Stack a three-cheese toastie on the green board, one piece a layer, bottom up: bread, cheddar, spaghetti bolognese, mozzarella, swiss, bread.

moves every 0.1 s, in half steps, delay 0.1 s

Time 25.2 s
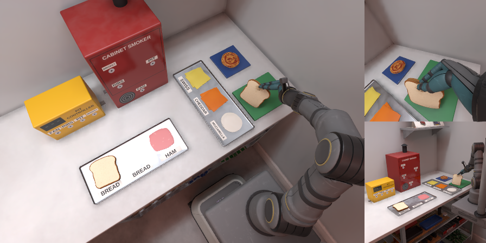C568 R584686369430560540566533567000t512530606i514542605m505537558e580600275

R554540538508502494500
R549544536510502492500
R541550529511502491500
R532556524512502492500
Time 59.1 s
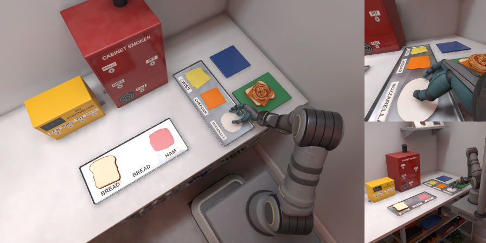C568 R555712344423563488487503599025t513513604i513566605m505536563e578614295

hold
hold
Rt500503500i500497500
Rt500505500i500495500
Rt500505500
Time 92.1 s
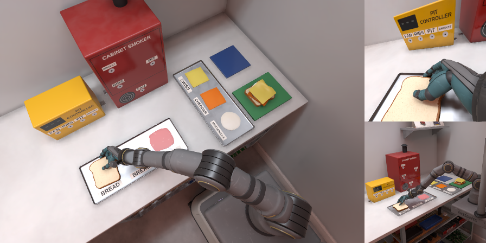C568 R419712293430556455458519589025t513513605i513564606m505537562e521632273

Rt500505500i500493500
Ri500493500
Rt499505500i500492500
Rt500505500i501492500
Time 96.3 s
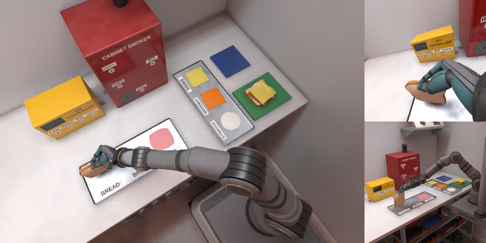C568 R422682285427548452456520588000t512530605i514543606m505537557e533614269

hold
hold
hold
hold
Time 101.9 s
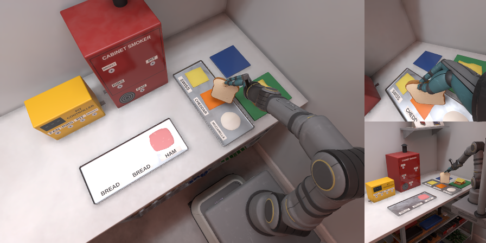C568 R547675367425557534558531576000t512531605i514543606m505537557e575597267

R609500523496524499500
R580500516499518499500
R557500511499514499500
R547500510499512499500e486502509
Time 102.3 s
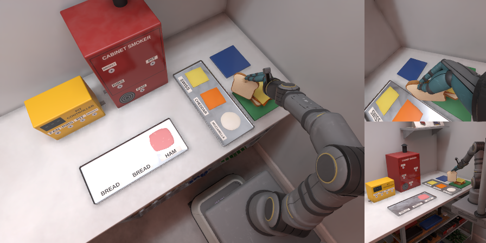C568 R566676372431559543568532566000t512531605i514543606m505537557e578597268

R546502509497512500500e468504514
R546502509497510500500e451506518
R559506515499510499500e460512526
R573512520500510497500e478516537
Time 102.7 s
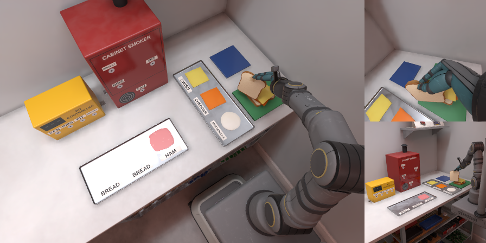C568 R575676373434559546572533561000t512531605i514543606m505537557e572598271

R579524523501508499500
R573532523503506497500
R566540522507504495500
R559544521510502492500
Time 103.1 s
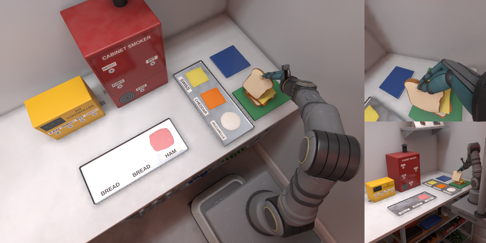C568 R587680377437560549575532558000t512531605i514543606m505537557e572602279

R552552514511502491500
R544556510511502491500
R533558505511502491500
R523556502508500491500
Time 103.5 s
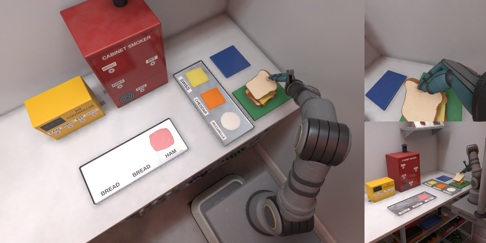C568 R595687379439559553577526559000t512531605i514543606m505537557e573606285

R515554498508500491500
R511548497507500493500
R507534495
hold
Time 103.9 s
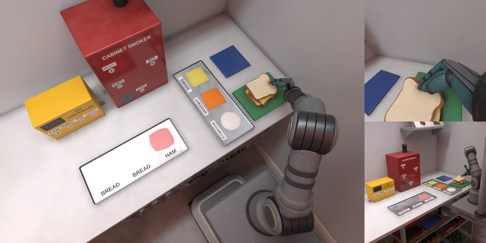C568 R598696380442560556578520560000t512531605i514543606m505537557e572611291

hold
R500502500
hold
hold
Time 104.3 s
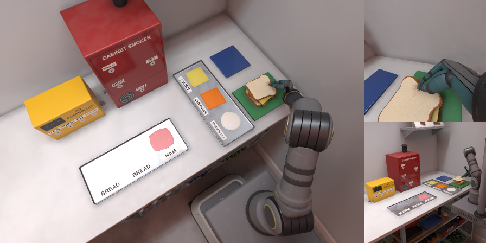C568 R599699379443560556578518560000t512531605i514543606m505537557e572612293

hold
hold
R497500500
hold
hold
R497500500
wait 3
R500498500t501503499i500498499
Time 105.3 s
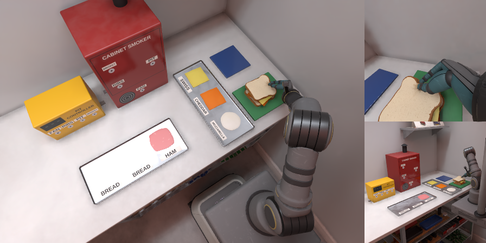C568 R598699379443560556578518560000t512531605i514543606m505537557e571612293

R500496500t501491501i499512502m500500502
R500494500t501477501i499527501m500500504
R500490500t500473500i499530500m500500505
R503476500i500521498m500500502
R508458494i500510498m500500502
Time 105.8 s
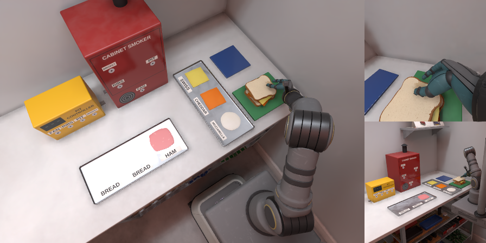C568 R598698379443560556578518560025t513513606i513566607m505537561e572612292

R515440468t500496499m500500501
R518430438
R521426414
R519428404
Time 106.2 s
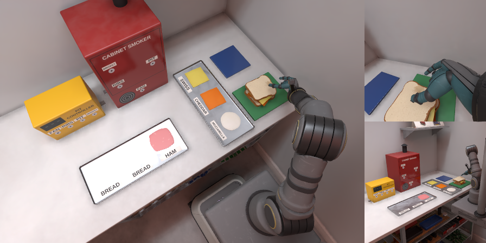C568 R601688373443560557578518560040t513503605i513575605m505537562e574603281

R517442416
R511456434
R506474460
hold
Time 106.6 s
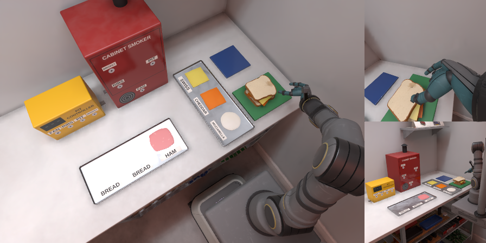C568 R603679360443559557578518560040t513503604i513576605m505537563e577597267

hold
hold
hold
hold
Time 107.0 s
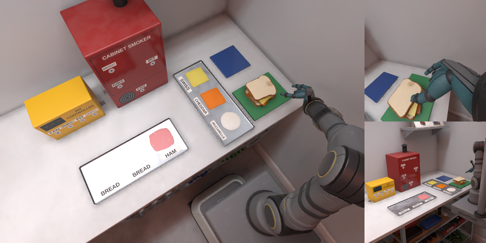C568 R604678358443560556578518560040t513503604i513576605m505537563e577597265

hold
hold
hold
hold
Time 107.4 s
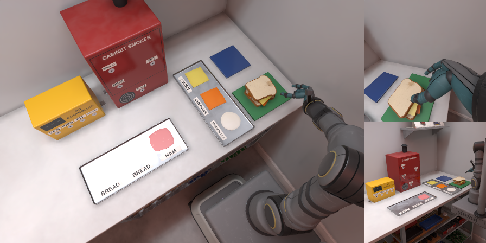C568 R604678358443560556578518560040t513503604i513576605m505537563e577597265

hold
hold
hold
hold
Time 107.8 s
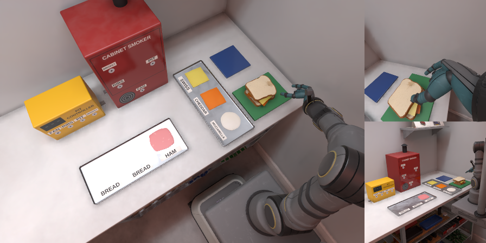C568 R604678358443560556578518560040t513503604i513576605m505537563e577597265

done
